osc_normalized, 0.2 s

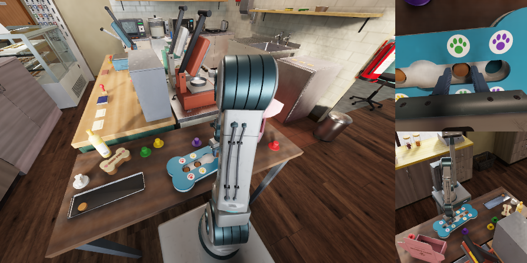R 372 -163 36, 0 0 -100, 11 -99 0, 37. Base. Camera -1 118 638, 66 -28 -69, -39 -92 0

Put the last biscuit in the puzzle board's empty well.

[-0.001, 0.014, 0.043, 0.000, 0.000, 0.000, 0.21, 0.000, 0.000, 0.000]
